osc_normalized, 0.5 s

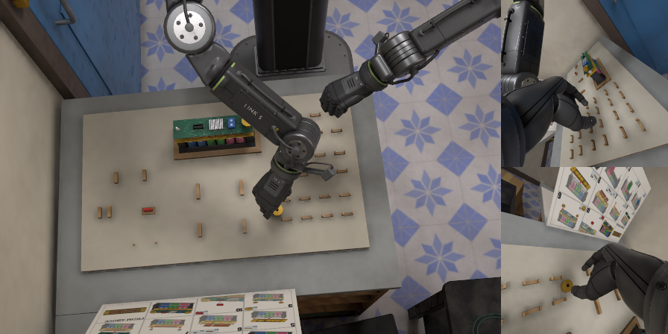R 612 -96 75, -1 1 -100, 73 -69 -1, 20, tips 13 16 105, 13 62 105, 5 37 62, -8 34 55, -18 33 50. L 423 47 143, 12 -13 -98, -16 98 -15, 13, tips 12 -21 105, 13 -57 105, 6 -37 62, -8 -34 55, -18 -32 50. Base. Camera 961 -103 1364, -32 -3 -95, 7 100 -6

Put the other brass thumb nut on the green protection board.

[0.001, -0.002, -0.041, -0.001, 0.005, -0.020, 0.49, 0.000, 0.000, 0.000, 0.000, 0.000, 0.000, 0.000, 0.000, 0.000, 0.000, 0.000, 0.000, 0.000, 0.000, 0.000, -0.003, 0.000, 0.000, 0.000, 0.000, 0.000, 0.67, 0.000, 0.000, 0.000, 0.000, 0.000, 0.000, 0.000, 0.000, 0.000, 0.000, 0.000, 0.000, 0.000, 0.000, 0.000, 0.000, 0.000, 0.000]
